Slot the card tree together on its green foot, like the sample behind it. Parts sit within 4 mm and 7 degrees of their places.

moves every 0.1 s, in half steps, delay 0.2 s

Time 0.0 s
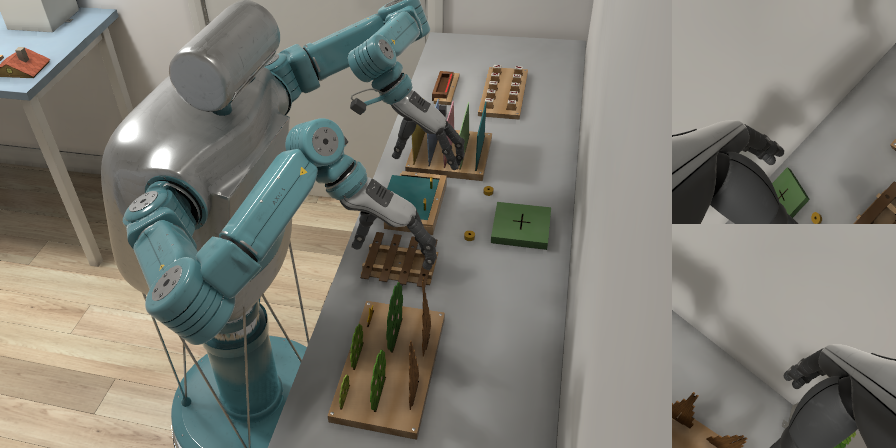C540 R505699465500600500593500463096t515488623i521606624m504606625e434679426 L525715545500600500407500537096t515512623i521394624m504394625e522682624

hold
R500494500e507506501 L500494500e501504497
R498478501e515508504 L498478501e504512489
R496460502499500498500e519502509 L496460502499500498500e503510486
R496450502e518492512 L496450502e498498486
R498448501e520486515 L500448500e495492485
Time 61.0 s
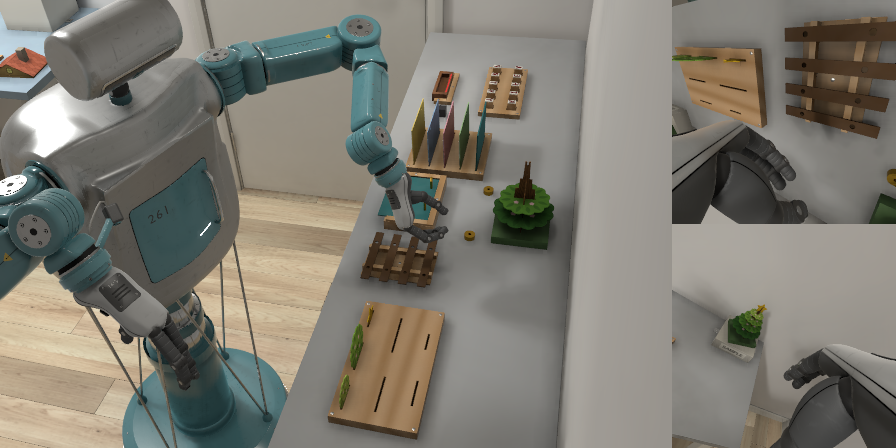C540 R425684407500600500580500440096t515488623i521606624m504606625e346677415 L530747534583553517521442579023t515472624i521434625m505434625e497687613

L445494424444448514500e513528439
L443494425444448514500e509532431
L443494425445448511500e505540427
L444496427446448512500e499546422
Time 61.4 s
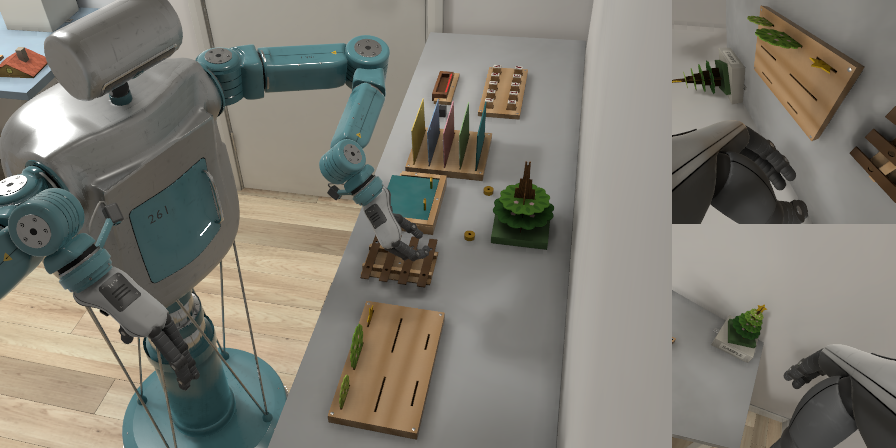C540 R425684407500600500580500440096t515488623i521606624m504606625e346677415 L518747518570568522490478597023t515472624i521434625m505434625e500693601

L444496427444448514500e492550417
L443496428446448512500e484552410
L443496428446448512500e476554409
L444496430445448511500e465554408
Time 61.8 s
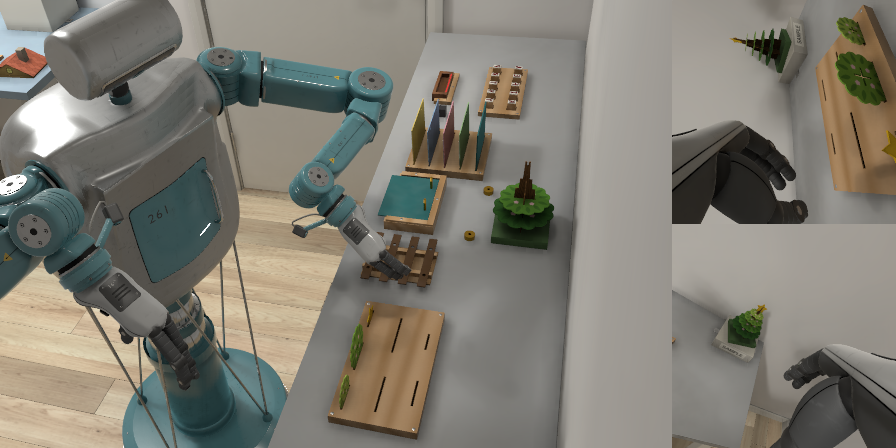C540 R425684407500600500580500440096t515488623i521606624m504606625e346677415 L505746502555582516454514588023t515472624i521434625m505434625e500702584

L444498430445448511500e455556408
L446510433449452510500e447556414
L450530440455458511500e443556428
L461534454463466509500e449546449
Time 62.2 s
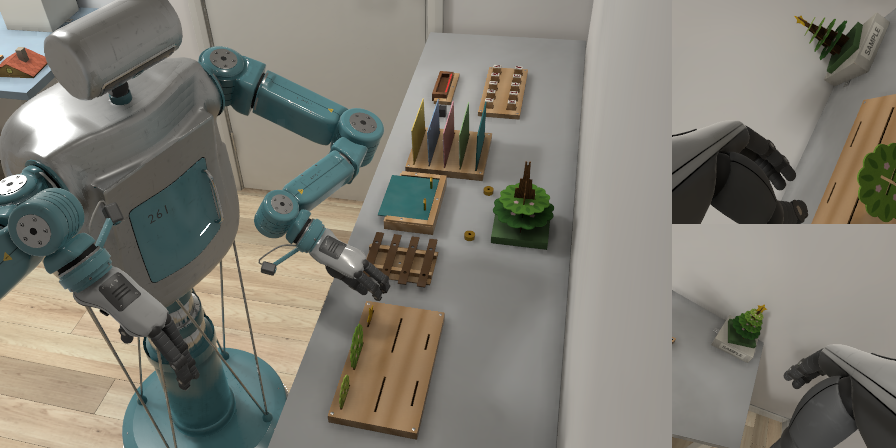C540 R425684407500600500580500440096t515488623i521606624m504606625e346677415 L493746486544590501424537554023t515472624i521434625m505434625e493714564

L473522470475478504500
L486510483487488503500
hold
hold
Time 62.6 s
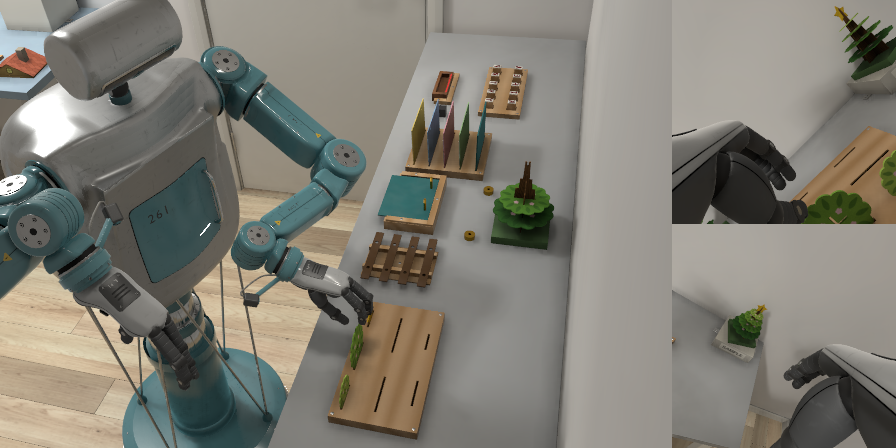C540 R425684407500600500580500440096t515488623i521606624m504606625e346677415 L485751477541591489413542527023t515472624i521434625m505434625e482723552

hold
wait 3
L502498499
hold
L500500500
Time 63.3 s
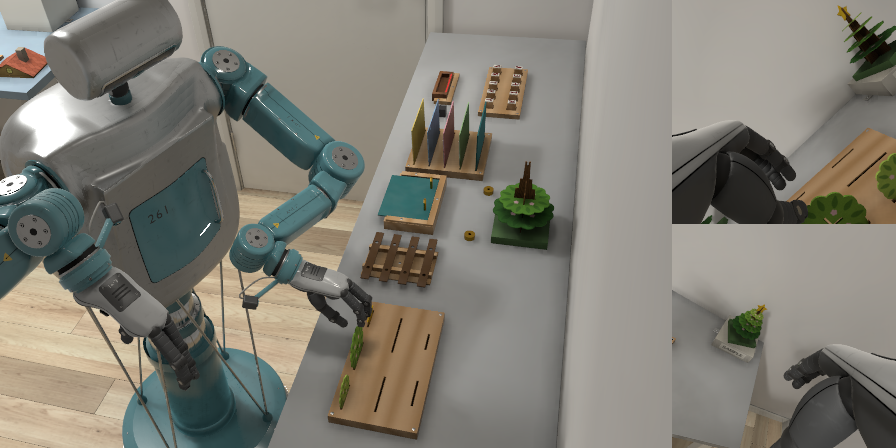C540 R425684407500600500580500440096t515488623i521606624m504606625e346677415 L485752477540591489413542526023t515472624i521434625m505434625e481724552

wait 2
L498504497t500502500i500498500m500498500
L496510495
L495524497499502498500
L494538499
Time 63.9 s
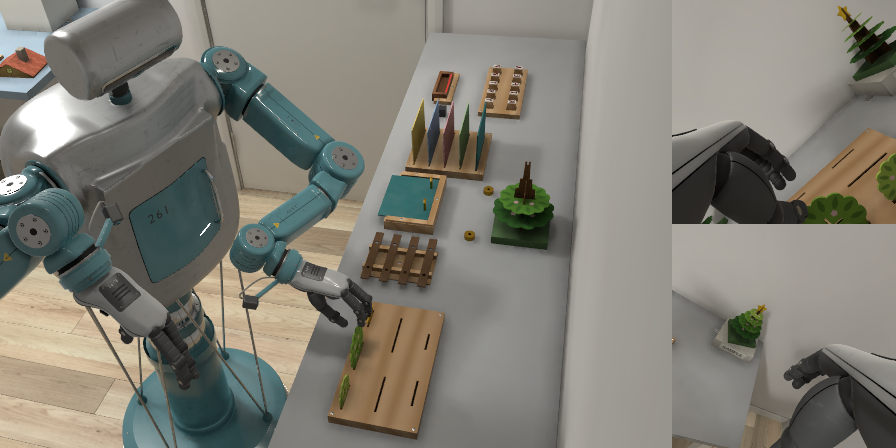C540 R425684407500600500580500440096t515488623i521606624m504606625e346677415 L485752477540591489413542526024t515472624i521434625m505434625e481724551

L494542502
L496534501
L497520500
hold
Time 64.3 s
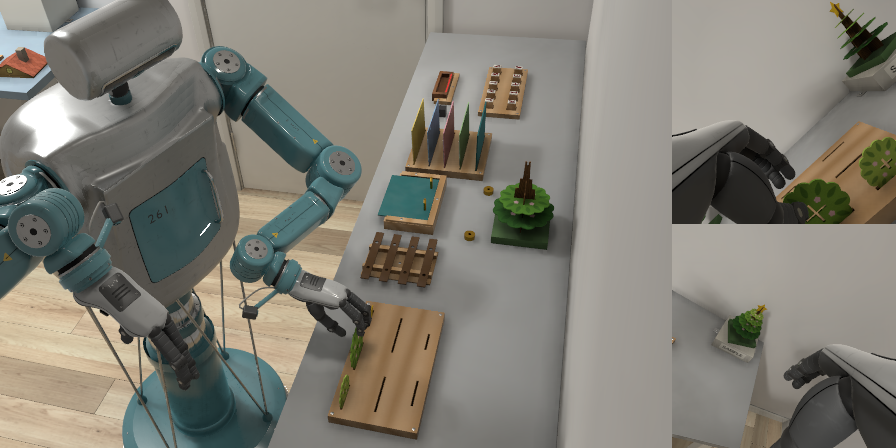C540 R425684407500600500580500440096t515488623i521606624m504606625e346677415 L484759476541590488413543526027t515474624i521433625m505432625e479727552

hold
hold
Lt499496501i501504500m500505500
Lt500488498
Lt501487497i501504500m500505500
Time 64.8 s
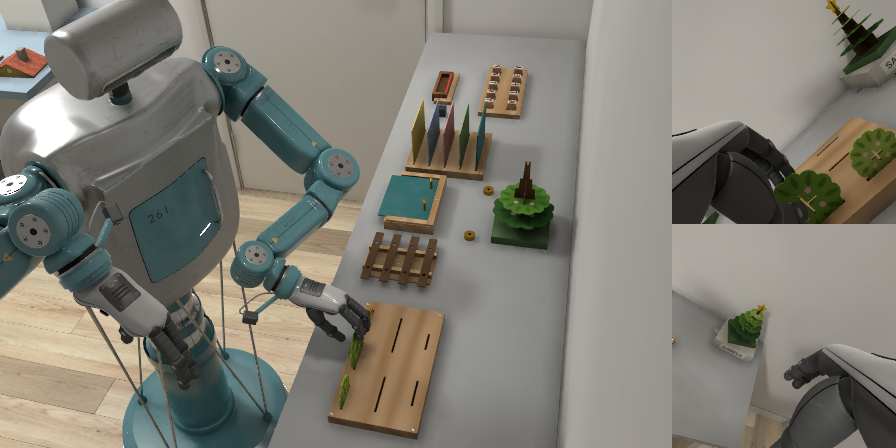C540 R425684407500600500580500440096t515488623i521606624m504606625e346677415 L484761476541590488413543526027t515474624i521433625m505432625e478728553

Lt502486496i500504500
Lt502489497i500504500
Lt501491498i499504500
Lt501492498i499504500
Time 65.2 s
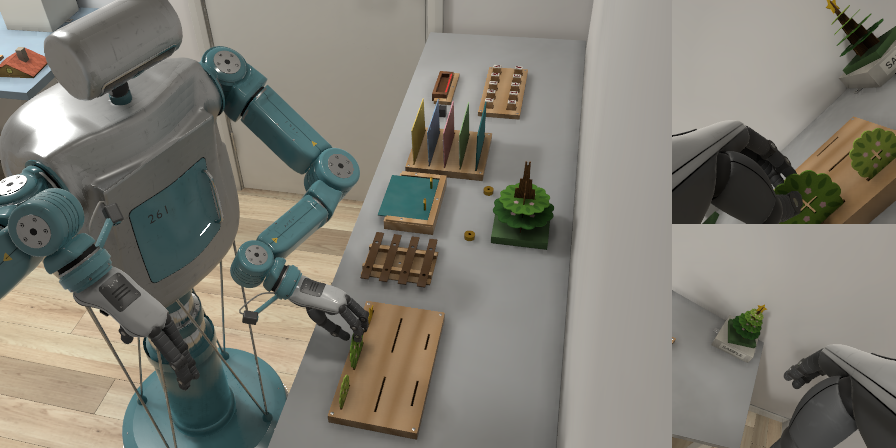C540 R425684407500600500580500440096t515488623i521606624m504606625e346677415 L484761476541590488413543526008t516461621i522437625m505438625e478728553

Lt502492498i499504500
Lt502492497
Lt502491497i500504500
Li501504500m499500500
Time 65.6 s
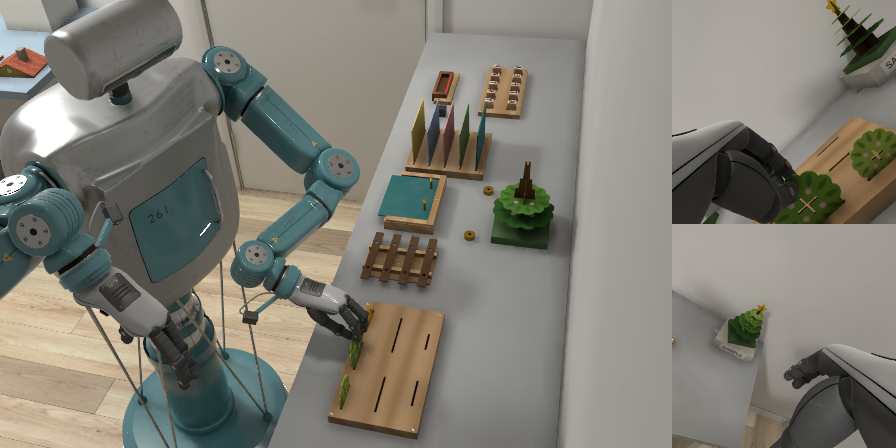C540 R425684407500600500580500440096t515488623i521606624m504606625e346677415 L484761476541590488413543526000t517452620i521440626m505438625e478728553

Lt501492497
Lt500491497i500507499m499502499
L504490505503502500500t500491496m499503498
L510470510507506499500e522478505
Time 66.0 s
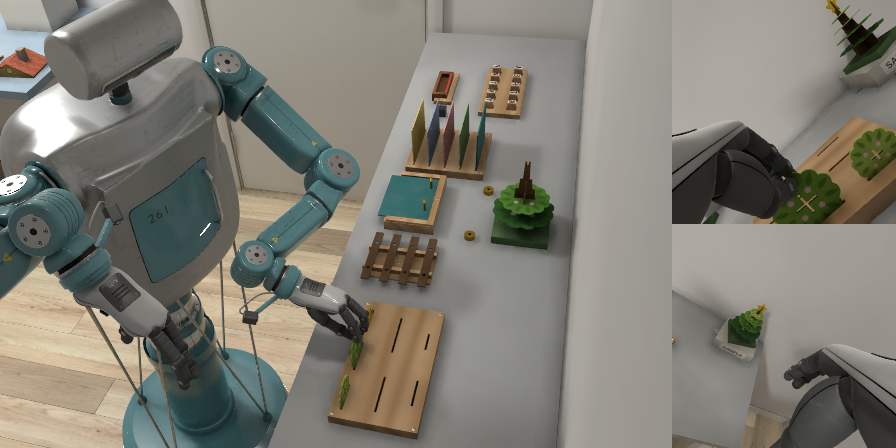C540 R425684407500600500580500440096t515488623i521606624m504606625e346677415 L484761476541590488413543526000t518449620i523438628m504437626e478728553

L522438521516516495500e541456516
L537402534527526492500t502492496m502502500e559432529
L549394545535536490500e566418547
L557412552544544488500m502504500e565416566
